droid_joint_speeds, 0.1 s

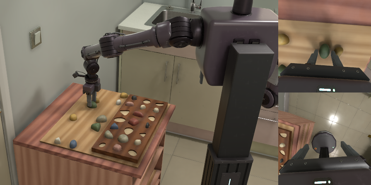R joints -1 1 -31 115 0 -113 31, 373 -44 983, 0 0 -100, 0 -100 0, 110. L joints 42 63 -66 50 -61 -2 -43, 415 574 838, 0 0 -100, 90 -43 0, 45. Torso joints 868. Base. Camera -1308 551 1915, 85 -11 -51, -10 -99 5

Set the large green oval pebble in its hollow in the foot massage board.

[0.00, 0.00, 0.00, 0.00, 0.00, 0.00, 0.00, 0.00, 0.04, -0.11, -0.04, -0.19, -0.01, 0.03, -0.08, 0.71, 0.000, 0.000, 0.000, 0.00]
